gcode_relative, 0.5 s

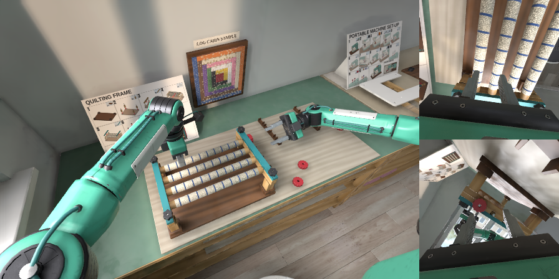R 550 -418 109, 34 92 -18, -69 12 -71, 53. L 672 -54 180, 0 0 -100, -94 33 0, 37. Base. Camera 296 112 709, 52 -42 -75, -67 -74 -5

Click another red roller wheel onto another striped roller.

T1 G91 G1 X-70.4 Y-18.4 Z-12.7 A-34.0 B32.5 C-28.1 S52.9
T2 G91 G1 X-15.9 Y6.4 Z-17.3
